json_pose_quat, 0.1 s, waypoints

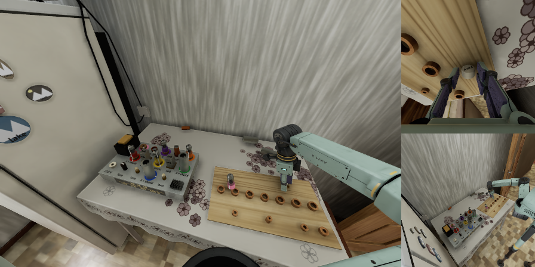R 671 -205 34, -8 -30 -95, 96 -28 0, 38. Base. Head 20 38. Camera 237 30 566, 74 27 -62, 34 -94 0
{"arm": {"position": [0.671, -0.205, 0.034], "rotation": [0.094, 0.791, 0.591, -0.124], "gripper": 0.038}, "base": [0.000, 0.000, 0.000], "head": [0.350, 0.663]}

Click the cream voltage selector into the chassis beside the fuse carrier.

{"arm": {"gripper": 0.016}, "base": [-0.001, 0.001, -0.001], "head": [0.364, 0.662]}
